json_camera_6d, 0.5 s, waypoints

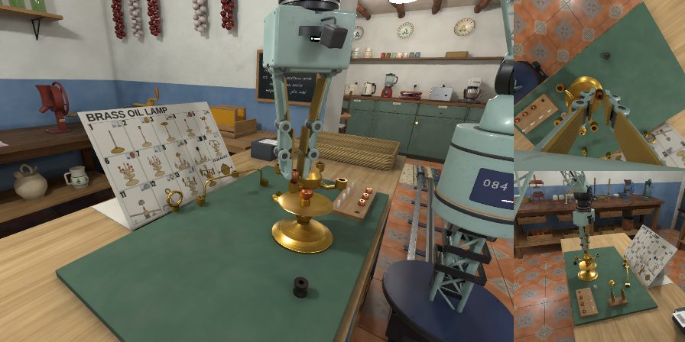R 70 -12 459, -2 93 35, -98 5 -19, 18. Camera 355, 3 -94 -35
{"arm": {"position": [0.070, -0.012, 0.459], "rotation": [0.197, 0.352, -0.915, -0.980, 0.047, -0.193], "gripper": 0.018}}

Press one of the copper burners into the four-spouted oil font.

{"arm": {"position": [0.070, -0.002, 0.463], "rotation": [0.197, 0.353, -0.915, -0.980, 0.039, -0.196], "gripper": 0.009}}
